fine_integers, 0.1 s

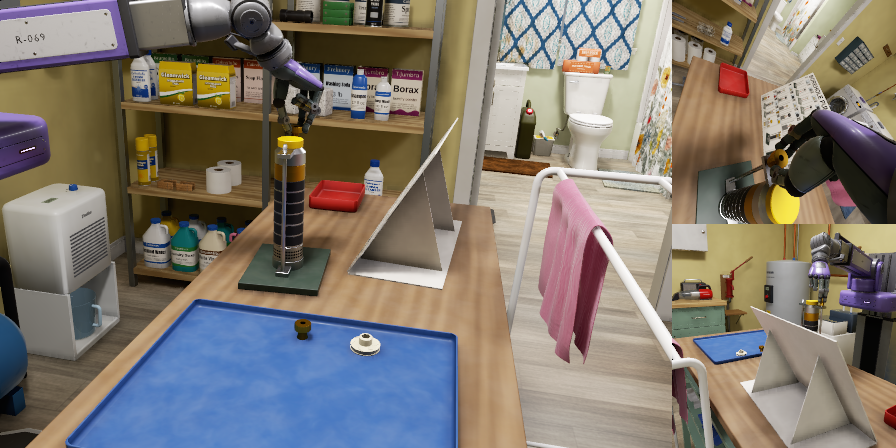R 620 266 286, 0 -1 -100, 62 78 -1, 19, tips 15 30 122, 23 66 123, 6 64 123, -8 28 65, -16 31 56. Base. Camera 908 -838 503, -17 92 -34, 98 19 5
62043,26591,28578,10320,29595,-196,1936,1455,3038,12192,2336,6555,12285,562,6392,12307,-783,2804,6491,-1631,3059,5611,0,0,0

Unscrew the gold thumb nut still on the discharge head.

61996,26706,28558,3430,31289,20,453,1594,4528,11720,2235,5806,12105,559,5579,12005,-801,2826,6400,-1568,3071,5759,-5,7,2
